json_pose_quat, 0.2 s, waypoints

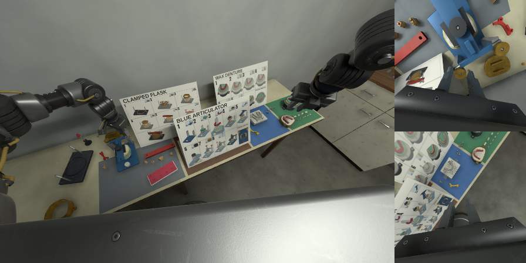R 464 -434 342, 32 -14 -94, -40 -91 0, 26. L 563 361 116, 0 0 -100, 43 90 0, 34. Base. Camera 121 -6 725, 56 -5 -83, -9 -100 0
{"right": {"position": [0.464, -0.434, 0.342], "rotation": [0.034, 0.963, -0.203, 0.173], "gripper": 0.026}, "left": {"position": [0.563, 0.361, 0.116], "rotation": [0.001, -0.222, -0.975, -0.002], "gripper": 0.034}, "base": [0.000, 0.000, 0.000]}

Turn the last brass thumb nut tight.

{"right": {"position": [0.464, -0.435, 0.342]}, "left": {"rotation": [0.001, -0.123, -0.992, -0.002]}}
